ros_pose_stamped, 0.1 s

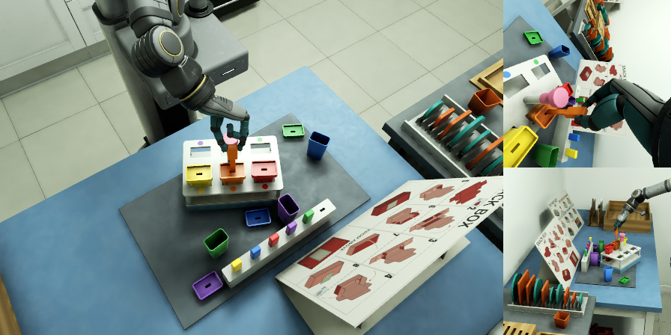R 494 -71 220, 35 -20 -92, 49 87 0, 7, tips 12 25 105, 13 53 106, 5 38 53. Base. Camera 817 -258 785, -40 29 -87, 56 83 2
pose: {position: {x: 0.4937, y: -0.0709, z: 0.2202}, orientation: {x: 0.250, y: 0.946, z: -0.053, w: 0.198}}
gripper: {position: 0.0073}
thumb: {thumb_x: 0.0124, thumb_y: 0.0254, thumb_z: 0.1046}
index: {index_x: 0.0127, index_y: 0.0528, index_z: 0.1057}
middle: {middle_x: 0.0054, middle_y: 0.0377, middle_z: 0.0531}
base: {forward: 0.0000, left: 0.0000, turn_left: 0.000}

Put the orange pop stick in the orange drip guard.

pose: {position: {x: 0.4941, y: -0.0713, z: 0.2179}, orientation: {x: 0.250, y: 0.946, z: -0.053, w: 0.199}}
gripper: {position: 0.0000}
thumb: {thumb_x: 0.0134, thumb_y: 0.0367, thumb_z: 0.1016}
index: {index_x: 0.0142, index_y: 0.0417, index_z: 0.1026}
middle: {middle_x: 0.0054, middle_y: 0.0377, middle_z: 0.0530}
base: {forward: -0.0001, left: 0.0000, turn_left: 0.000}
